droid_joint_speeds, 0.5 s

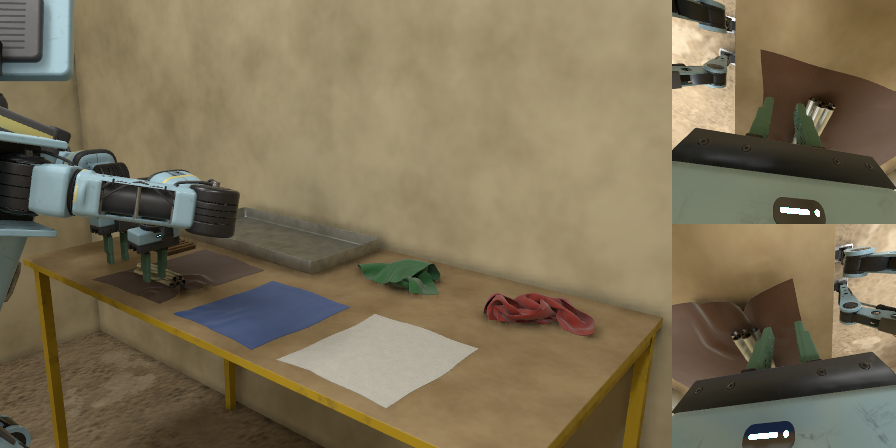R joints 104 43 -90 126 77 -82 -7, 387 -134 854, 1 10 -99, -100 -1 -1, 30. L joints 106 20 -91 114 79 -89 6, 387 29 862, 0 -1 -100, 100 2 0, 30. Torso joints 405. Base. Camera -407 -1411 1366, 73 64 -26, 66 -75 1

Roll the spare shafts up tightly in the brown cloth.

[-0.04, -0.09, -0.10, 0.01, -0.12, -0.10, 0.12, 0.73, -0.09, 0.06, -0.08, 0.08, -0.13, 0.06, 0.04, 0.73, 0.000, 0.000, 0.000, 0.000]
